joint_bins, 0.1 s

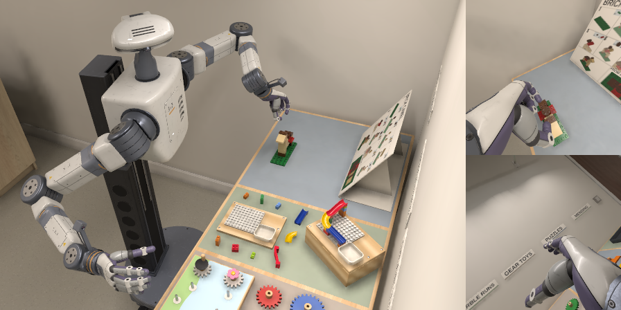R joints -61 16 65 123 6 25 130, 253 -555 328, 93 35 9, 30 -87 39, 96, tips 15 -12 123, 21 106 124, 4 106 125, -13 107 122, -28 104 102. L joints 87 66 -94 137 51 -101 151, 453 285 196, 32 -22 -92, -29 -95 13, 26, tips 15 -18 109, 16 -76 109, 7 -43 72, -10 -40 64, -21 -39 58. Torso joints 673. Base. Camera 649 -1125 1206, -21 73 -64, 97 25 -4

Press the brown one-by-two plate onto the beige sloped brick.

128 128 128 128 128 128 128 255 128 128 128 128 128 128 128 128 128 128 128 128 128 128 128 129 129 131 128 130 127 126 86 128 128 128 128 128 128 128 128 128 128 128 129 128 128 128 129 128 128 128
